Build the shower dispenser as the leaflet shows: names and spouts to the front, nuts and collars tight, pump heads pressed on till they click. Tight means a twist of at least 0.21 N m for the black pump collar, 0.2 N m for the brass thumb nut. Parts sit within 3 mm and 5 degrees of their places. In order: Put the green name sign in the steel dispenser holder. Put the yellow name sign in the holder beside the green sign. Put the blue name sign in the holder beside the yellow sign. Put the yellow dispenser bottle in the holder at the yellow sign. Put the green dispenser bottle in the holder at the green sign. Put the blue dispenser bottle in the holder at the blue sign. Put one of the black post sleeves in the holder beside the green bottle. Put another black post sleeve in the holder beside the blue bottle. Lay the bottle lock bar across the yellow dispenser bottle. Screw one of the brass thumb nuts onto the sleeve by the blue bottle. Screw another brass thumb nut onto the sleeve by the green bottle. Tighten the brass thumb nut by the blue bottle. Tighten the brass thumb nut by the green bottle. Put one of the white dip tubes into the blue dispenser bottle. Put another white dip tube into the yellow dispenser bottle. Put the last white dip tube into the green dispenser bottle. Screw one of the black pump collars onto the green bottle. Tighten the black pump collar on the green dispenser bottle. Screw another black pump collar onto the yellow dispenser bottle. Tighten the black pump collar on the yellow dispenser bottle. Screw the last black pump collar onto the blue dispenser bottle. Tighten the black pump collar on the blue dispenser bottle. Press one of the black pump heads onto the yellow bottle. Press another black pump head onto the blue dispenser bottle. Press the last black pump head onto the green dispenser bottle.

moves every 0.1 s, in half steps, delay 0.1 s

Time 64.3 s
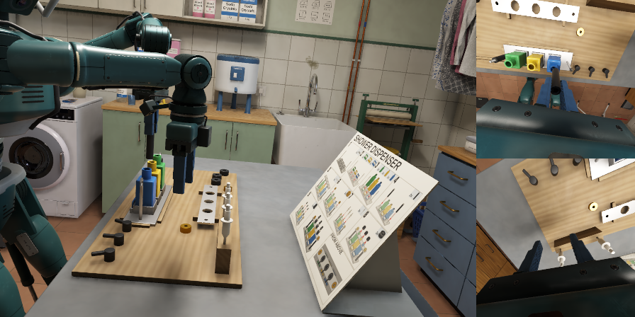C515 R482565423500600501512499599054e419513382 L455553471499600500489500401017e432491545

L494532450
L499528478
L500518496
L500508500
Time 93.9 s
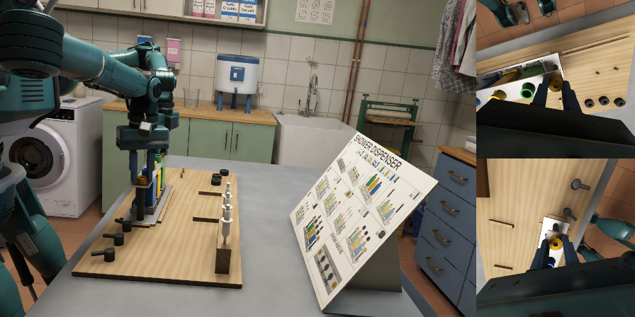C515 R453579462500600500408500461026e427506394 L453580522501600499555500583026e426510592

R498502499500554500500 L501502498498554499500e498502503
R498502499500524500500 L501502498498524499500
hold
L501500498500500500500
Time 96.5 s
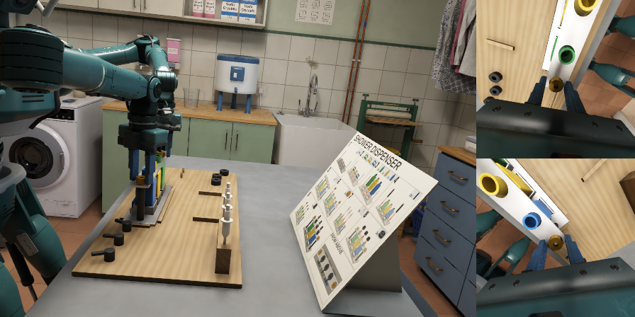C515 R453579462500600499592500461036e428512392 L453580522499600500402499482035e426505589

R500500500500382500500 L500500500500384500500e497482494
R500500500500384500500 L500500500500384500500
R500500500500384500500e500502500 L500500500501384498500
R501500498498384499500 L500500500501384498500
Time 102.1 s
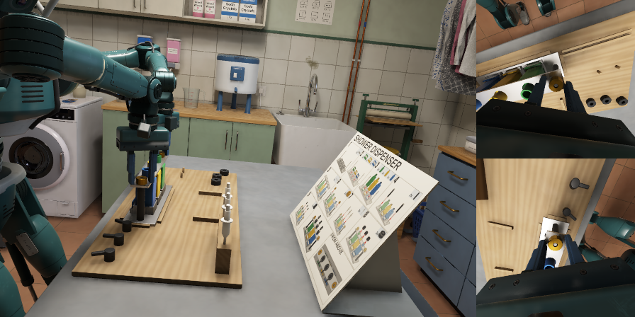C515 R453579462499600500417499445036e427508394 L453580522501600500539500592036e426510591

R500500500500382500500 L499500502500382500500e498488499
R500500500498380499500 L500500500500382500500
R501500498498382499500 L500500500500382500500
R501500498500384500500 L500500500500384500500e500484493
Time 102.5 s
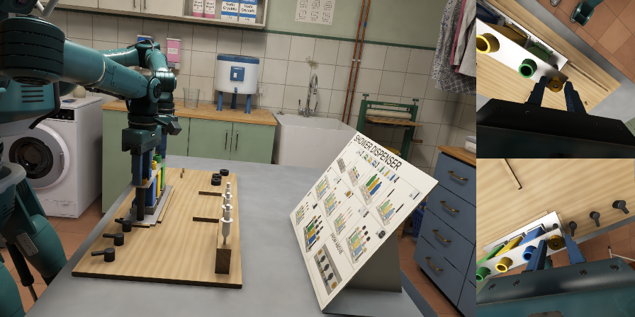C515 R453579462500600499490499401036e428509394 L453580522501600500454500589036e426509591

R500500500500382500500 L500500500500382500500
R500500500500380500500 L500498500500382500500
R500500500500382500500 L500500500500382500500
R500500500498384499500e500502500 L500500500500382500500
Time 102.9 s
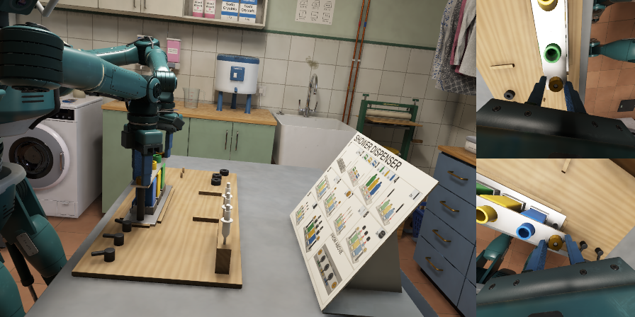C515 R453579462500600500571499430036e428511393 L453580522500600500402500520036e426506590

R500500500498382499500 L500500500500382500500e500484493
R502500501499380502500 L500500500500382500500
R502500501499382502500 L500500500500382500500
R500500500500382500500 L498500499500382500500
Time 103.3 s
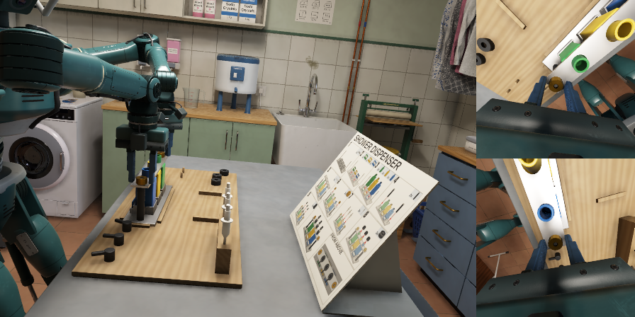C515 R453579462500600499599500510036e428512392 L453580522499600500422499437036e426503589

R500500500500382500500 L498500499502382501500e498482492
R500500500500382500500 L500500500502382501500
R500500500499382502500e499502497 L503500499501382498500
R500500500498384499500 L500500500501382498500
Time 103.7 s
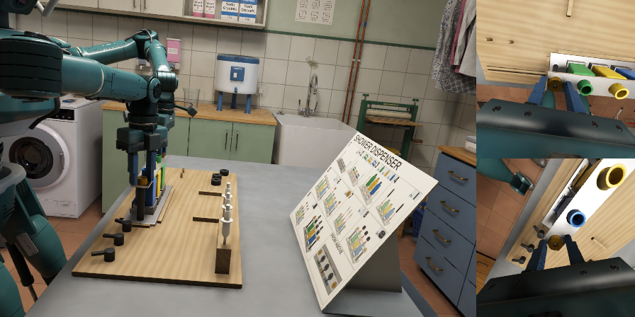C515 R453579462500600500555500584036e428515392 L453580522499600499500499400036e426501588

R500500500498382499500 L498500499500382500500
R498500499499382502500 L500500500500382500500e496478491
R501498498500384500500 L502500501500384500500
R501500498500400500500 L500500500500400500500
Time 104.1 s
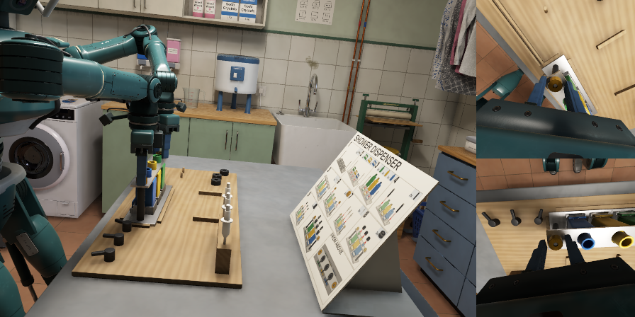C515 R453579462500600500470500595036e428516392 L453580522500600499578499437036e425497586

R500500500498424499500 L500500500500424500500
R502500501498456499500 L500498500500456500500
hold
R500500500
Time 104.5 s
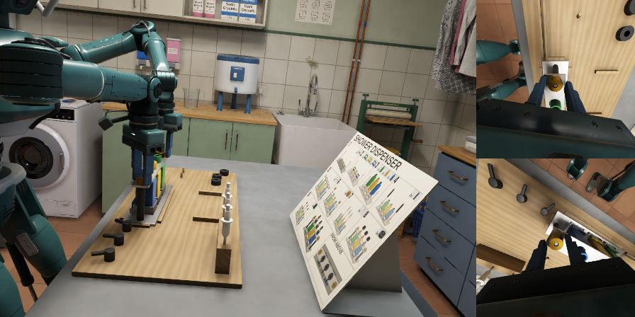C515 R453579462500600500430500571036e428517391 L453580522501600499598499479036e424494585

hold
R500500500500500500464 L500502500500500500464
hold
L500500500
hold
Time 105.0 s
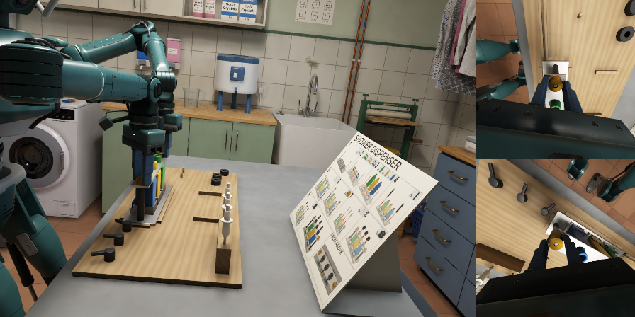C515 R453579462500600500430500571027e428517392 L453580522500600499598499479026e424494585

R501500498500506500500e498490499 L500500500500504500500
R501500498500528500500 L500500500500526500500
R501500498500554500500 L500500500500554500500
R501500498500582500500 L500500500500584500500e502510504
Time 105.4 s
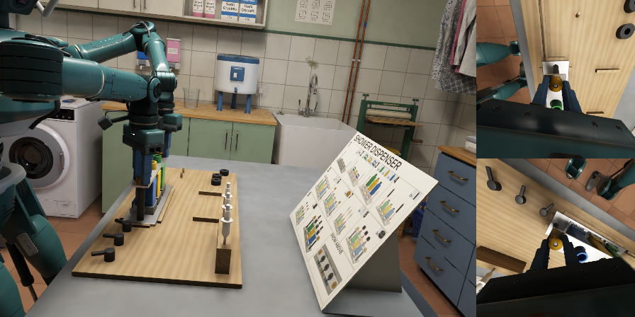C515 R453579462500600500436500577025e428516392 L453580522500600499596499471026e424495585

R500500500500604500500 L500500500500604500500
R500500500503614499500 L500500500500612500500
R500500500503614499500e499492502 L500500500500614500500
R500500500501614498500 L500500500500616500500
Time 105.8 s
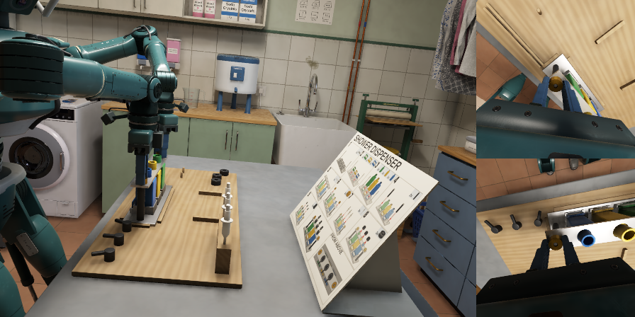C515 R453579462500600500503500600025e428515392 L453580522500600499553499415026e425498587

R500500500501614498500 L500500500500614500500
R500500500503616499500 L501500498500614500500e503512502
R500502500503616499500e499492502 L501500498500616500500
R500502500501614498500 L501500498500614500500
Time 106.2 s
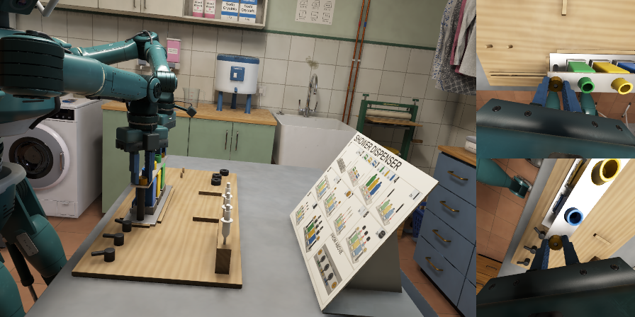C515 R453579462500600499578500562025e428514392 L453580522499600500470499405026e426501588

R500502500501614498500 L501500498500614500500
R500502500501614498500e501492503 L501500498500616500500e501510503
R500502500501614498500 L501500498500614500500
R500502500501614498500 L501500498500616500500
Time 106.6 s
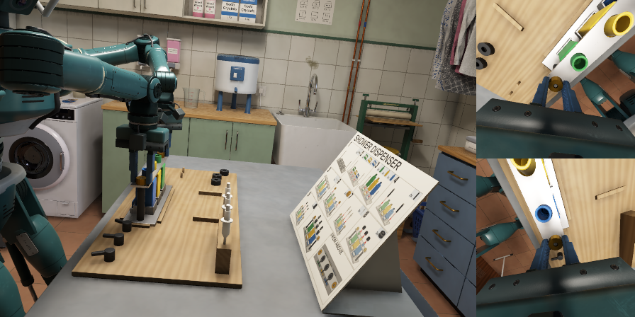C515 R453579462500600499598500482025e428512393 L453580522500600501408500461026e426504589

R499502502500614500500e501492503 L501500498500616500500e501506503
R499502502500616500500 L501500498500616500500
R499502502500616500500 L501500498499614502500
R499502502500618500500e501492505 L502500501499616502500
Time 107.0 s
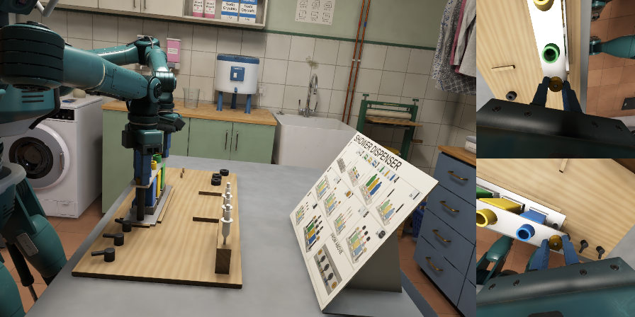C515 R453579462500600499551499414026e428511393 L453580522501600501410501544026e426506590

R499502502500616500500 L502500501500616500500
R499502502500616500500 L501500498500618500500e500508504
R499500502500614500500e500488504 L501500498499614502500
R499500502500594500500 L501500498499594502500
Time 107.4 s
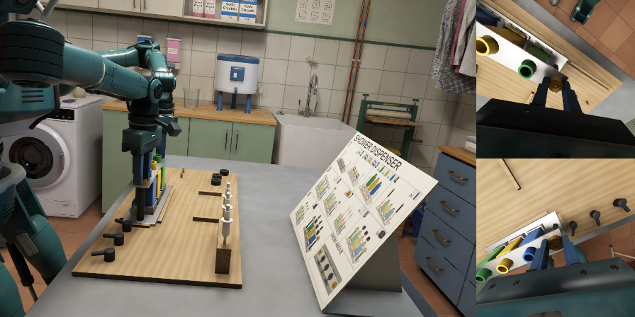C515 R453579462499600500467500406026e428510393 L453580522501600500476501597026e426509591

R502500501500572500500 L501500498500572500500
R502500501500540500500 L500500500500540500500
hold
R499500502500502500500
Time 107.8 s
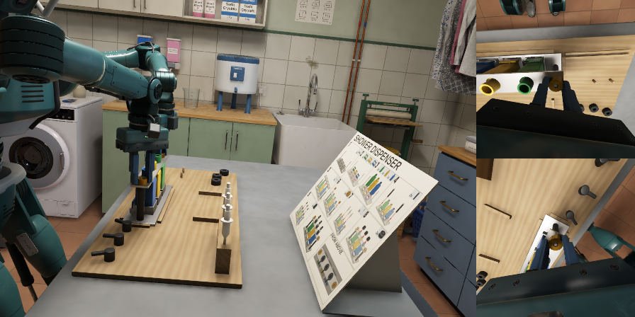C515 R453579462499600500424499435026e428508394 L453580522501600499528500596026e426511592

hold
R499500502500500500512
hold
hold
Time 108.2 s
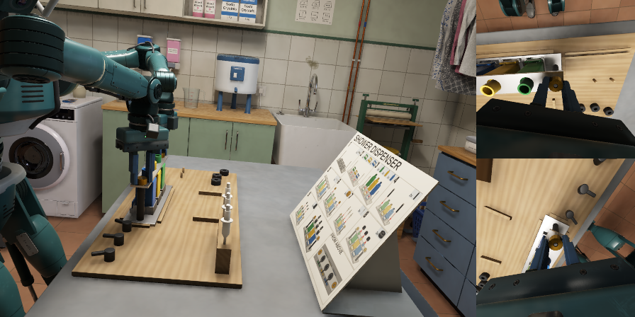C515 R453579462499600500423499436031e428508394 L453580522501600499529501596025e426511592

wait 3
R500498500
R500490500
R503476499
R512460491
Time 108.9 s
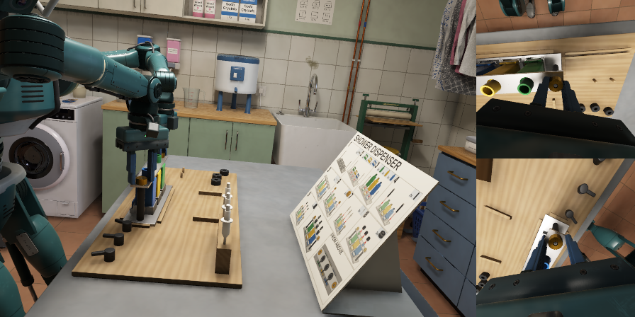C515 R453579462499600500423499436037e428508394 L453580522501600499529501596025e426511592

R527450478
R550458458
R572472440500502500500
R585484427
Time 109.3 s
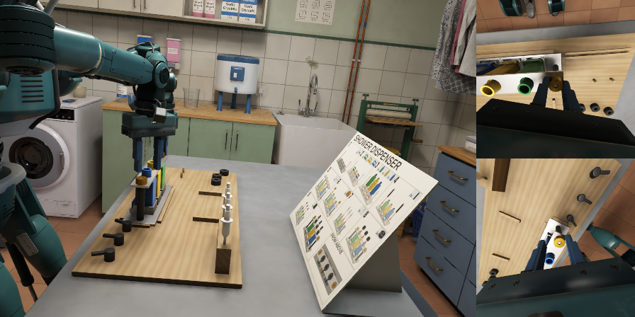C515 R459569458499600500423499436037e425505391 L453580522501600499529501596025e426511592

R591492424
R594494423e503506502
R595494421e508506510
R596494419e517510519
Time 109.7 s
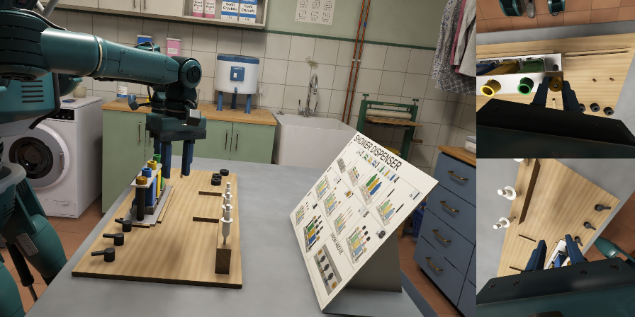C515 R478567442499600501423500436037e424507390 L453580522501600499529501596025e426511592

R592498422498502499500e524512530
R583500430
R572504440
R548506461
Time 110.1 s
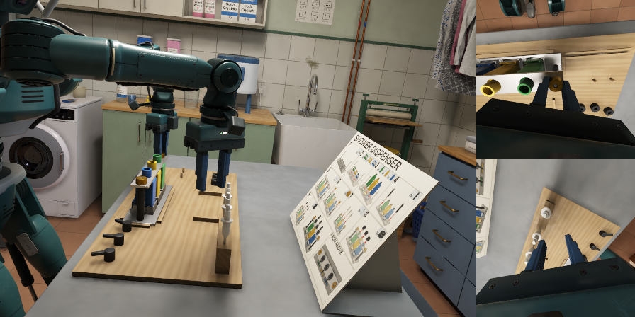C515 R498566425498600502422500437037e429510395 L453580522501600499529501596025e426511592

R526508480
R511504493
hold
hold
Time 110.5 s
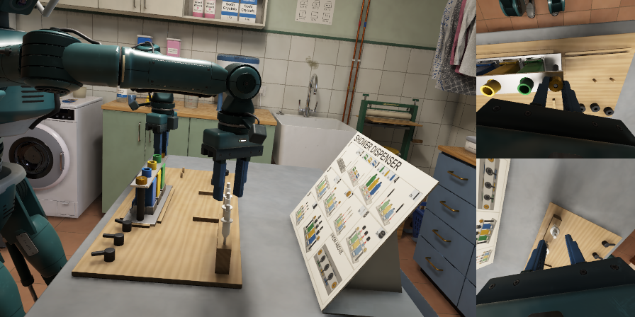C515 R505567420499600502422500437037e432512400 L453580522501600499529501596025e426511592

L500500500500506500500
L498500499500526500500
L500500500500546500500
L500500500498536499500e499500502
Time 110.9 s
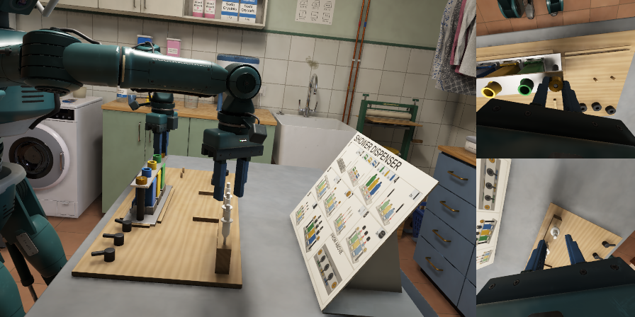C515 R505567420499600501422500437037e432512400 L453580522501600499535501594026e426511592

hold
R500502500 L500500500500504500500
hold
hold
